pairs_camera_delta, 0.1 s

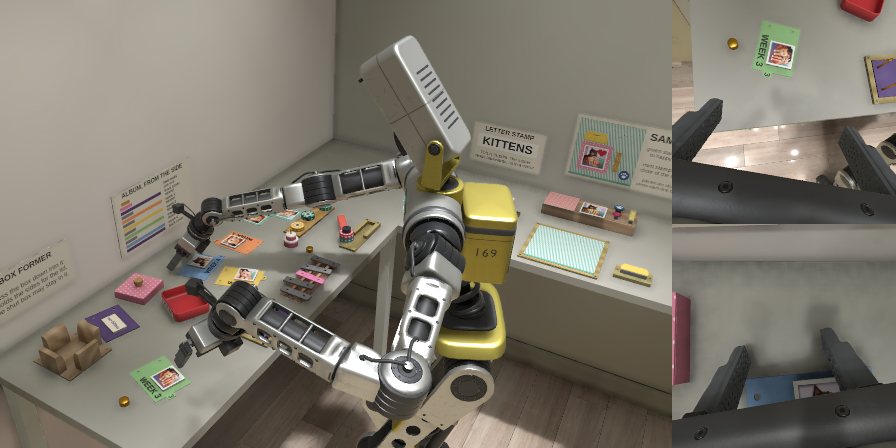R -448 99 1760, -58 63 52, 24 -48 84, 67. L -243 233 1180, -41 49 77, 73 -33 59, 110. Base. Camera 1007, 3 -86 -50

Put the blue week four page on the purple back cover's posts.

R: position x=+1 y=-18 z=-10 grip=+7 | L: position x=+0 y=+0 z=+0 | base forward=+0 left=+0 turn_left=+0.0
